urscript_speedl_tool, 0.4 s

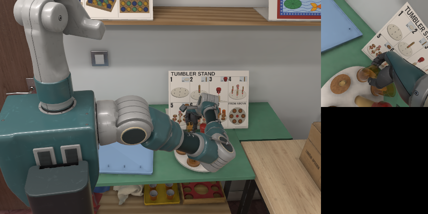R 178 865 1115, 1 100 -2, -28 2 96, 39, tips 14 18 124, 25 73 125, 6 72 125, -10 43 56, -22 41 51. Base. Camera 1867, 2 56 83, 100 -4 0

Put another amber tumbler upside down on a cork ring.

speedl(in_tool([0.000, -0.001, -0.007, 0.00, 0.00, 0.00]), a=5)
rq_move(142)
set_thumb([-0.002, -0.046, 0.009])
set_index([0.002, 0.027, 0.004])
set_middle([-0.001, 0.025, 0.004])
set_ring([0.000, 0.000, 0.000])
set_little([0.000, 0.000, 0.000])
set_base([0.000, 0.000, 0.000])
